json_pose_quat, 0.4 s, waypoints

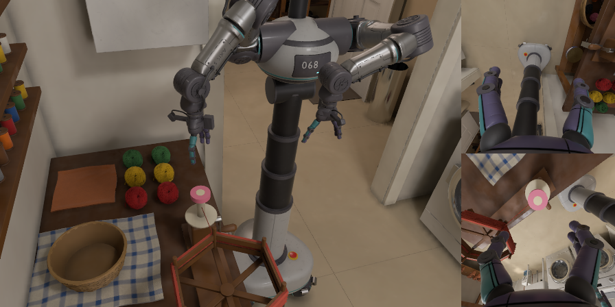R 281 -359 1127, 4 6 -100, -85 53 0, 72, tips 0 -42 96, 8 41 97, -8 41 97. L 275 -26 1105, 0 0 -100, 0 -100 0, 83, tips 0 50 96, 8 -49 97, -8 -49 97. Camera 969 -490 1665, -75 23 -62, 27 96 3
{"right": {"position": [0.281, -0.359, 1.127], "rotation": [0.030, -0.486, 0.873, 0.018], "gripper": 0.072, "thumb": [0.000, -0.042, 0.096], "index": [0.008, 0.041, 0.097], "middle": [-0.008, 0.041, 0.097]}, "left": {"position": [0.275, -0.026, 1.105], "rotation": [0.000, -1.000, -0.001, 0.000], "gripper": 0.083, "thumb": [0.000, 0.050, 0.096], "index": [0.008, -0.049, 0.097], "middle": [-0.008, -0.049, 0.097]}}

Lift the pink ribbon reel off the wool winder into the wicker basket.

{"right": {"position": [0.281, -0.359, 1.021], "index": [0.008, 0.041, 0.096], "middle": [-0.008, 0.041, 0.096]}, "left": {"position": [0.275, -0.026, 1.010]}}
